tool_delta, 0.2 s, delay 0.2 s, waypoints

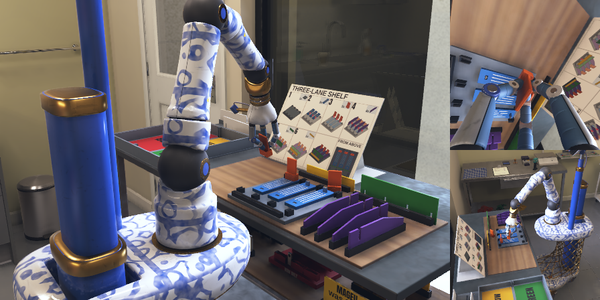R 116 407 1409, 13 95 28, 83 -25 49, 1, tips 0 -11 146, 5 5 146, -5 5 145. Base. Camera 553, -1 29 96, 100 2 0

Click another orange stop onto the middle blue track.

R418555492518486493526t500525484i473480474m525482477 B500499500
